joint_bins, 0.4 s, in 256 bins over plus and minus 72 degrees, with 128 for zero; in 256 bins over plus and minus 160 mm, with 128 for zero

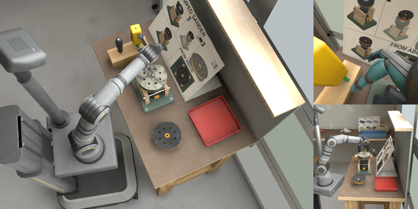R joints -16 15 25 91 12 46 35, 399 370 115, -41 46 -79, 91 24 -33, 81, tips 13 -10 103, 18 88 105, 3 89 106. Torso joints 407. Base. Camera 290 -395 1586, 6 32 -95, 99 -16 1

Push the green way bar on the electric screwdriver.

121 138 126 118 120 133 135 255 128 128 128 128 128 128 128 128 128 128 128 128 128
